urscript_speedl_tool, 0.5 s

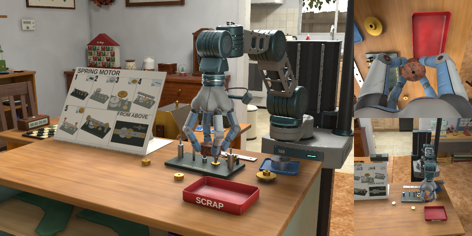R 88 307 1004, -2 100 -3, -98 -3 -17, 48, tips 0 -32 157, 33 0 157, 0 35 157, -33 0 157. Base. Camera 423, 0 23 97, 100 1 0

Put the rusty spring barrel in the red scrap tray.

speedl(in_tool([0.131, -0.009, 0.075, -0.02, 0.02, -0.01]), a=5)
rq_move(203)
set_thumb([0.000, 0.000, 0.000])
set_index([0.000, 0.000, 0.000])
set_middle([0.000, 0.000, 0.000])
set_ring([0.000, 0.000, 0.000])
set_base([0.000, 0.000, 0.000])
